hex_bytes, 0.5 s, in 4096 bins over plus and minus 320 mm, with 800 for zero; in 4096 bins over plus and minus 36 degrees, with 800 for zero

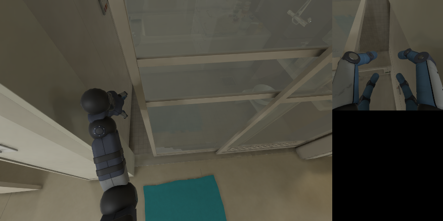R -226 500 350, -16 83 54, -70 -48 53, 70, tips 0 -43 147, 43 0 146, 0 43 146, -43 0 146. Base. Camera 1506, 0 84 54, 100 0 0

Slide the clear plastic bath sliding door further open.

6E37A980F82477C7B2890800800800800800800800800800800800800800800800
